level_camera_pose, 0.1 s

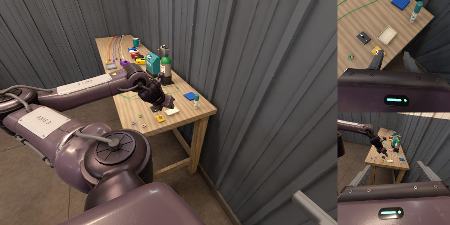R 212 171 82, -31 17 93, 88 -32 35, 110. L -10 425 565, 28 75 60, 91 -1 -42, 49. Camera 574, 0 64 77, 100 0 0
R553543271469517593588468535110 L498606391528575560591499458049

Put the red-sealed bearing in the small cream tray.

R553543271468517593588468535110 L494612396518578560596499472046
